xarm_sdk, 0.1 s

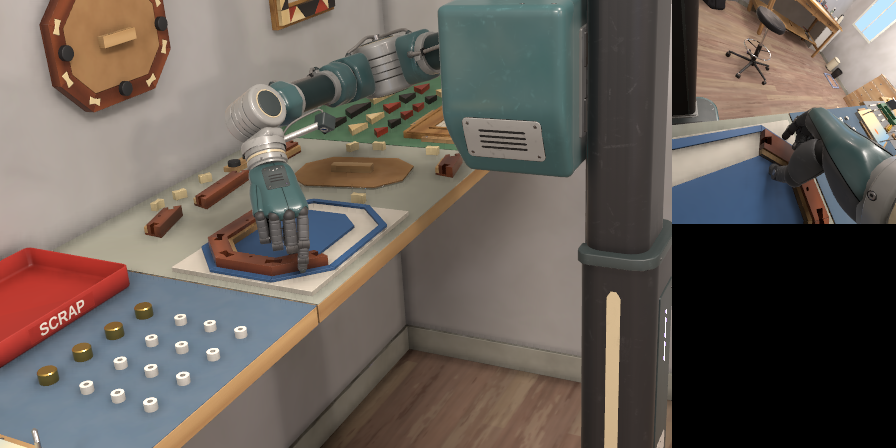R 342 145 29, -3 2 -100, -72 70 3, 28, tips 15 17 125, 15 76 125, 6 43 74, -10 40 66, -22 39 59. Base. Camera -379 1159 577, 50 -78 -38, -86 -50 -9
arm.set_servo_cartesian([342.3, 144.5, 28.9, 178.1, -0.6, -134.1])
arm.set_gripper_position(250)
arm.move_thumb(15.1, 16.6, 124.6)
arm.move_index(14.9, 76.3, 125.0)
arm.move_middle(6.1, 43.3, 74.3)
arm.move_ring(-9.7, 40.2, 66.3)
arm.move_little(-21.7, 39.0, 59.4)
base.move(0.0, 0.0, 0.0)

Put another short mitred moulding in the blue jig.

arm.set_servo_cartesian([342.4, 143.6, 41.7, 178.1, -0.6, -134.1])
arm.set_gripper_position(259)
arm.move_thumb(15.1, 16.6, 123.6)
arm.move_index(14.9, 78.3, 125.0)
arm.move_middle(6.2, 43.4, 73.9)
arm.move_ring(-9.7, 40.2, 65.7)
arm.move_little(-21.4, 39.4, 59.3)
base.move(-0.1, -0.1, 0.0)
